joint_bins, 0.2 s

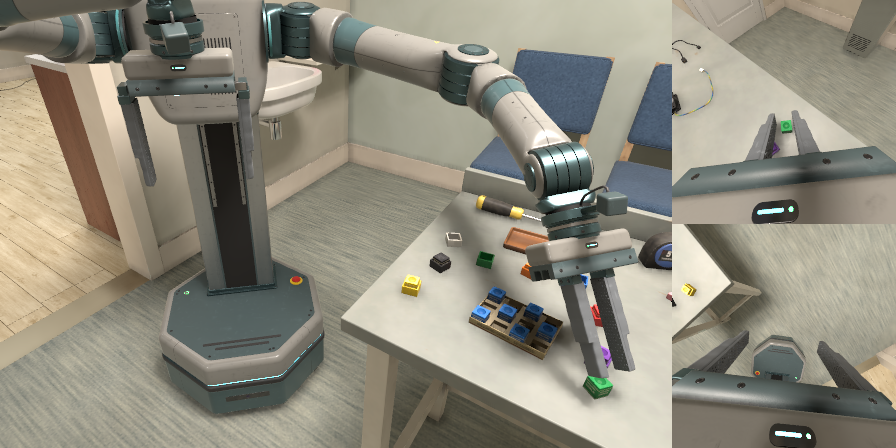R joints 103 11 -86 86 -77 97 -104, 602 29 228, 0 0 -100, 0 -100 0, 128. L joints 83 47 -91 55 76 -40 20, 897 532 54, 67 6 -74, 9 -100 0, 30. Torso joints 646. Camera 1201 121 498, -83 15 -53, 18 98 0

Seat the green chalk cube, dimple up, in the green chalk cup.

128 128 128 128 128 128 128 255 128 127 128 127 130 127 126 60 128
